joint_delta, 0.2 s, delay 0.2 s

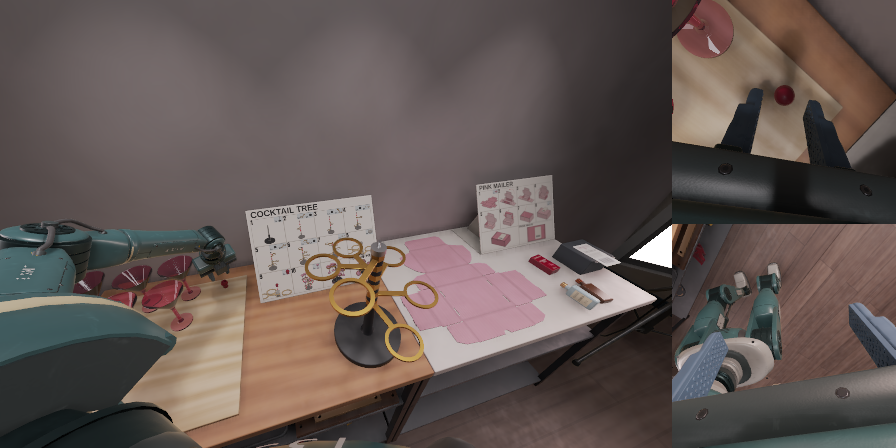R joints 145 72 -97 139 -43 106 -107, 215 -250 472, 0 0 -100, 0 -100 0, 110. L joints 64 73 -97 70 -112 50 81, 427 630 86, 14 35 -93, 94 -35 1, 38. Torso joints 496. Base. Head 25 34. Camera 109 38 662, 75 35 -56, 43 -90 0

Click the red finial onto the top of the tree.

R500499500499500500500500 L487486499478505485497499 B500500500
